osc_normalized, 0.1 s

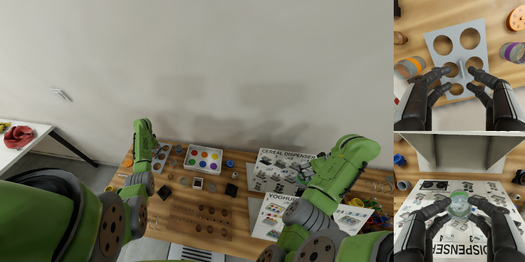R 431 -477 251, 0 0 -100, -5 100 0, 30, tips 19 -22 146, 18 24 147, -18 24 147, -18 -24 147. L 522 371 106, -1 0 -100, 32 95 0, 29, tips 18 23 147, 18 -22 146, -18 -23 146, -18 22 146. Base. Camera 111 12 876, 63 10 -77, 16 -99 0

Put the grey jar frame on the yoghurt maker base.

[0.000, 0.000, 0.000, 0.000, 0.000, 0.000, 0.77, 0.000, 0.000, 0.000, 0.000, 0.000, 0.000, 0.000, 0.000, 0.000, 0.000, 0.000, 0.000, 0.009, 0.008, -0.013, -0.001, -0.004, 0.062, 0.53, 0.000, 0.000, 0.000, 0.000, 0.000, 0.000, 0.000, 0.000, 0.000, 0.000, 0.000, 0.000, 0.000, 0.000, 0.000]
